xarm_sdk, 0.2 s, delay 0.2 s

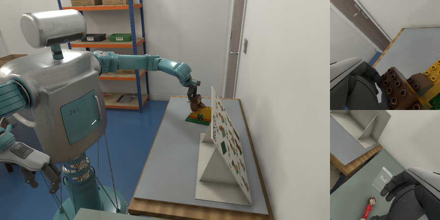R 372 -371 223, 1 0 -100, 97 26 1, 43, tips 15 18 124, 21 76 125, 4 76 126. L 499 464 129, 1 0 -100, -1 -100 0, 0, tips 18 -40 106, 20 -51 107, 7 -43 72. Base. Camera 858 -608 659, -39 79 -47, 90 43 -4
right.set_servo_cartesian([371.9, -371.3, 223.3, 179.7, 0.2, 105.2])
right.set_gripper_position(383)
right.move_thumb(15.2, 17.6, 124.4)
right.move_index(20.9, 75.9, 125.2)
right.move_middle(3.6, 75.9, 125.6)
left.set_servo_cartesian([499.1, 463.9, 129.2, -179.9, -0.3, -0.7])
left.set_gripper_position(0)
left.move_thumb(17.6, -39.9, 105.7)
left.move_index(19.8, -50.7, 107.1)
left.move_middle(6.5, -43.3, 72.0)
base.move(0.0, 0.0, 0.0)

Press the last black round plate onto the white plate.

right.set_servo_cartesian([372.3, -371.0, 222.9, 179.7, 0.2, 105.2])
right.set_gripper_position(389)
right.move_thumb(15.3, 17.4, 124.5)
right.move_index(20.9, 76.6, 125.3)
right.move_middle(3.7, 76.0, 125.6)
left.set_servo_cartesian([499.1, 463.7, 125.5, -179.9, -0.2, -0.8])
left.move_thumb(18.5, -44.2, 103.9)
left.move_index(20.6, -46.4, 105.7)
left.move_middle(6.5, -43.3, 68.0)
